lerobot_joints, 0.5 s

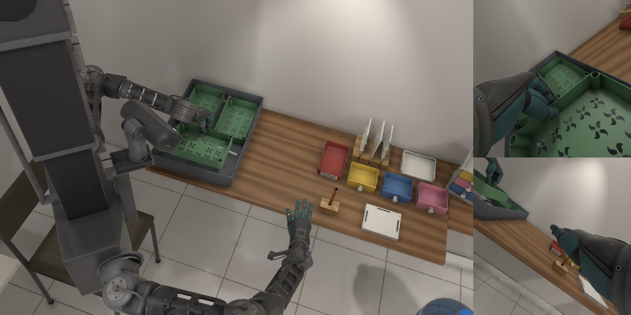R joints 115 44 -140 95 39 16 60, 630 -140 105, 29 37 -88, 51 72 47, 30, tips 56 104 74, 27 144 97, 4 153 102, -18 145 97. L joints 98 83 -100 128 51 -80 90, 484 387 119, 7 -5 -100, -77 -64 -2, 0, tips 16 -41 124, 21 -53 125, 4 -51 124, -12 -48 121. Torso joints 209. Base. Camera 63 -747 1500, 28 55 -79, 92 -38 6
{"right_j1.pos": 114.9, "right_j2.pos": 44.0, "right_j3.pos": -139.7, "right_j4.pos": 94.5, "right_j5.pos": 38.8, "right_j6.pos": 15.7, "right_j7.pos": 60.3, "right_grip.pos": 31, "right_thumb_x.pos": 55.9, "right_thumb_y.pos": 104.0, "right_thumb_z.pos": 74.0, "right_index_x.pos": 27.1, "right_index_y.pos": 143.8, "right_index_z.pos": 96.8, "right_middle_x.pos": 4.1, "right_middle_y.pos": 153.3, "right_middle_z.pos": 102.0, "right_ring_x.pos": -17.6, "right_ring_y.pos": 145.1, "right_ring_z.pos": 97.5, "left_j1.pos": 97.7, "left_j2.pos": 83.2, "left_j3.pos": -100.1, "left_j4.pos": 127.7, "left_j5.pos": 51.5, "left_j6.pos": -80.4, "left_j7.pos": 89.6, "left_grip.pos": 0, "left_thumb_x.pos": 15.9, "left_thumb_y.pos": -40.5, "left_thumb_z.pos": 123.9, "left_index_x.pos": 20.9, "left_index_y.pos": -52.8, "left_index_z.pos": 125.0, "left_middle_x.pos": 3.5, "left_middle_y.pos": -50.9, "left_middle_z.pos": 123.8, "left_ring_x.pos": -12.3, "left_ring_y.pos": -48.1, "left_ring_z.pos": 120.9, "t1.pos": 208.6, "forward.pos": 0.0, "left.pos": 0.0, "turn_left.pos": 0.0}

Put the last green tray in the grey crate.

{"right_j1.pos": 114.9, "right_j2.pos": 43.9, "right_j3.pos": -139.6, "right_j4.pos": 94.5, "right_j5.pos": 38.8, "right_j6.pos": 15.7, "right_j7.pos": 60.3, "right_grip.pos": 31, "right_thumb_x.pos": 56.0, "right_thumb_y.pos": 104.0, "right_thumb_z.pos": 73.9, "right_index_x.pos": 27.3, "right_index_y.pos": 143.1, "right_index_z.pos": 97.4, "right_middle_x.pos": 4.9, "right_middle_y.pos": 153.8, "right_middle_z.pos": 101.9, "right_ring_x.pos": -17.7, "right_ring_y.pos": 145.0, "right_ring_z.pos": 97.5, "left_j1.pos": 90.8, "left_j2.pos": 81.3, "left_j3.pos": -103.3, "left_j4.pos": 126.0, "left_j5.pos": 44.2, "left_j6.pos": -75.7, "left_j7.pos": 95.3, "left_grip.pos": 0, "left_thumb_x.pos": 20.2, "left_thumb_y.pos": -81.5, "left_thumb_z.pos": 98.0, "left_index_x.pos": 18.9, "left_index_y.pos": -28.0, "left_index_z.pos": 111.2, "left_middle_x.pos": 4.0, "left_middle_y.pos": -45.8, "left_middle_z.pos": 121.5, "left_ring_x.pos": -11.4, "left_ring_y.pos": -45.1, "left_ring_z.pos": 119.7, "t1.pos": 208.7, "forward.pos": -0.1, "left.pos": 0.0, "turn_left.pos": 0.0}
